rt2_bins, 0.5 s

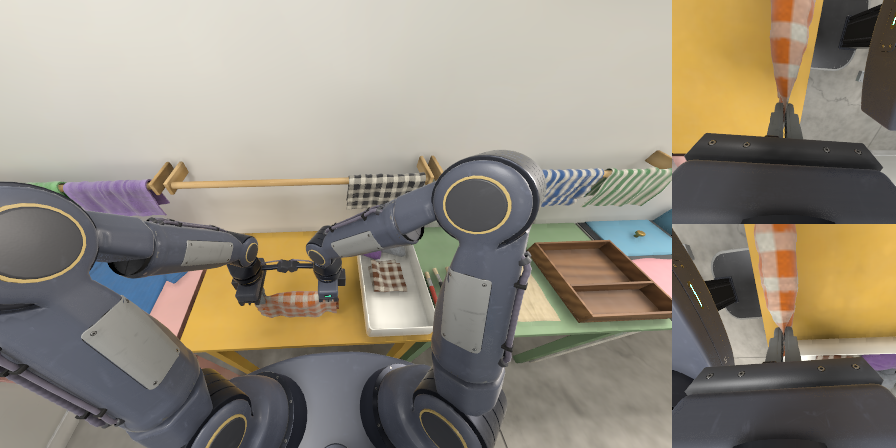R 320 3 184, -7 0 -100, 100 -1 -7, 3. L 321 194 184, -7 0 -100, -100 1 7, 3. Base. Head -3 49. Camera 50 -3 803, 66 -3 -75, -5 -100 0

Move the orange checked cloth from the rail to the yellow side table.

0 122 128 86 128 144 128 247 122 129 87 129 147 128 247 128 128 128 128 128
